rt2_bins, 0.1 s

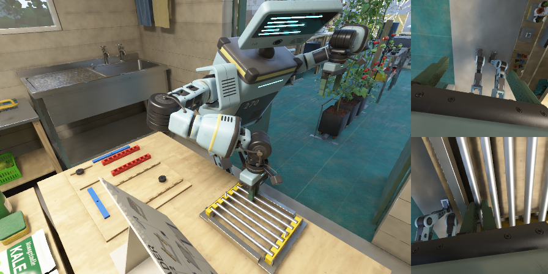R 434 -364 35, 0 1 -100, 16 -99 -1, 11. L 352 175 275, 0 0 -100, 0 -100 0, 110. Base. Camera 782 -807 597, -70 50 -51, 59 81 -2

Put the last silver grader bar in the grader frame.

0 128 128 128 128 128 128 195 128 128 128 128 128 128 0 128 128 128
